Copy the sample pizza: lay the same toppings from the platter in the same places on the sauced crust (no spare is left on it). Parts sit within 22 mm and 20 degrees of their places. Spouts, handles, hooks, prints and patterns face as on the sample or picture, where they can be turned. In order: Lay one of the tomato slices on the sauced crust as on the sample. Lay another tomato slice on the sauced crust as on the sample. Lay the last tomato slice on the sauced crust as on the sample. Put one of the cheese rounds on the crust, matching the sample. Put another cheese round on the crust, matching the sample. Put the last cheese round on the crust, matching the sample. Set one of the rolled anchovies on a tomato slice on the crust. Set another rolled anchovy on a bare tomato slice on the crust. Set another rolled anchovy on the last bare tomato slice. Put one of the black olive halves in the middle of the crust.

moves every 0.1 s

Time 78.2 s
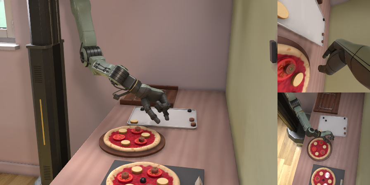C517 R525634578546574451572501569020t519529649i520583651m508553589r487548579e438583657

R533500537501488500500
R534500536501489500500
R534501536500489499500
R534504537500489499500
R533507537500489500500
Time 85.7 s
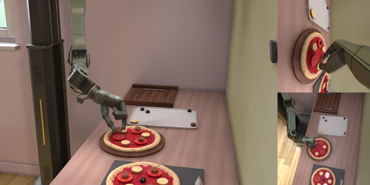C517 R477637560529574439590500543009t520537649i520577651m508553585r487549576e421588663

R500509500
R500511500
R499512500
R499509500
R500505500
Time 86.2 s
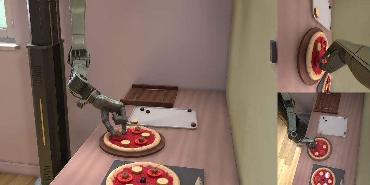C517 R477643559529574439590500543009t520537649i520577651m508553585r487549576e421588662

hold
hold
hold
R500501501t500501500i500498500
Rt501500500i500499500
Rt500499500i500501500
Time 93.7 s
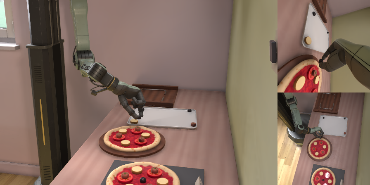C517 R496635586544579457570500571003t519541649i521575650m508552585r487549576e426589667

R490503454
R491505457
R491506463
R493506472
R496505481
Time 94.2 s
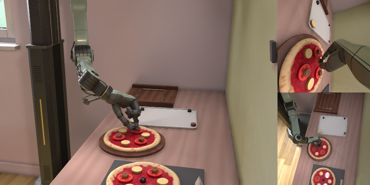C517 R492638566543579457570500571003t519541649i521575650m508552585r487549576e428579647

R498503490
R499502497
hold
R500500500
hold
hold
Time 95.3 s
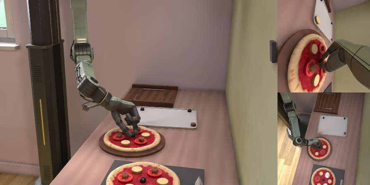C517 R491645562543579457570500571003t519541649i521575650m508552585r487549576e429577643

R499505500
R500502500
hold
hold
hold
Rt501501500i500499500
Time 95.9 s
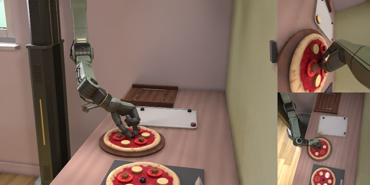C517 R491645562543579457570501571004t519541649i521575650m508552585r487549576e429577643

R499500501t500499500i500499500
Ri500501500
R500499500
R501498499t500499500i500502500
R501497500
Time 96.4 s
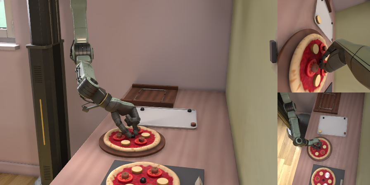C517 R491645562543579457570501571006t519540649i521577650m508552585r487549576e429577643

R500494500t500495500i499505500
R500489501t500490500i499508500m500500502r500500502
R499475502t500487500i499510500m500500503r500500503
R497462505t500487500i499511500r500500503
R494458511t500488500i499511500m500500503r500500502
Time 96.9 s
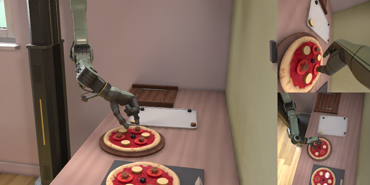C517 R490632563543579457570501571027t519525649i520589650m508552588r487548579e428579646

R491460518t500489500i500511500
R488465523i500506500
R486472526
R488481522
R492489516
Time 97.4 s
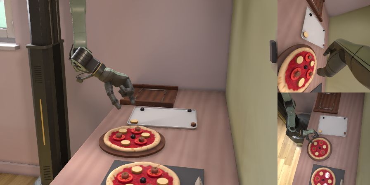C517 R484617574543579456570501571040t519516649i520597650m508552590r487548579e424585657

R496495509
R498499504
hold
hold
hold
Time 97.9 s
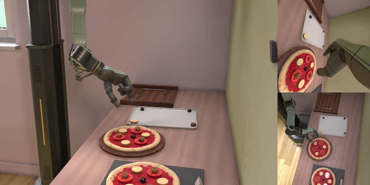C517 R483616577543579457570501571040t519516649i519597650m508552590r487548579e423586659

hold
hold
hold
hold
hold
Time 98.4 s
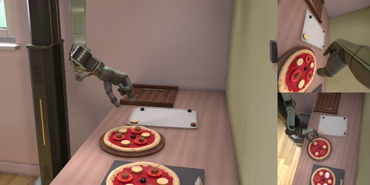C517 R483616577543579457570501571040t519516649i519597650m508552590r487548579e423586659

done
